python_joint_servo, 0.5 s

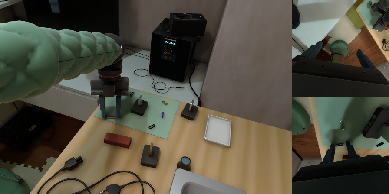R joints 118 26 -125 103 -74 84 -13, 754 -122 17, -7 -33 -94, 98 -19 0, 36. L joints 121 43 -92 114 118 -98 73, 631 123 292, 0 0 -100, 0 -100 0, 110. Torso joints 542. Camera 728 -603 516, 21 72 -66, 97 -23 5
right.servo_j([2.064, 0.461, -2.177, 1.806, -1.290, 1.462, -0.226])
right.gripper.move(0.036)
left.servo_j([2.112, 0.744, -1.600, 1.992, 2.058, -1.709, 1.277])
left.gripper.move(0.110)
torso.move(0.542)

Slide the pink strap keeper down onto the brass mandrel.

right.servo_j([2.015, 0.621, -2.084, 1.873, -1.320, 1.272, -0.466])
left.servo_j([2.111, 0.745, -1.600, 1.992, 2.058, -1.709, 1.276])
